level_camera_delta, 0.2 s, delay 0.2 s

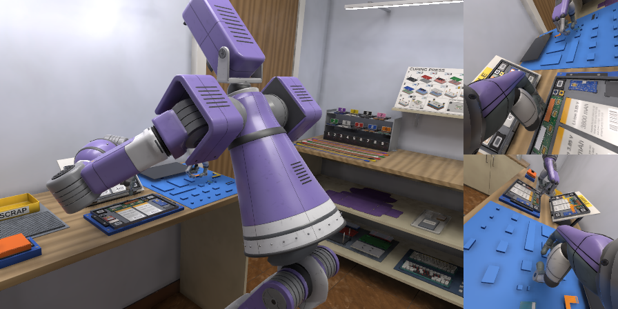R -125 483 1396, 1 100 -6, -86 -2 -51, 9, tips 17 30 106, 18 64 108, 7 43 74, -10 40 66. L -340 461 1143, 0 100 0, 5 0 -100, 0, tips 21 -44 80, 18 -48 125, 7 -43 74, -10 -40 66. Base. Camera 1316, 1 25 97, 100 -5 0

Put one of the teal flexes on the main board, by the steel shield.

R543503549501469498499t500500500m500500500r500500500 L500500500t501500500i500499500m500500500r500499500 B500500500
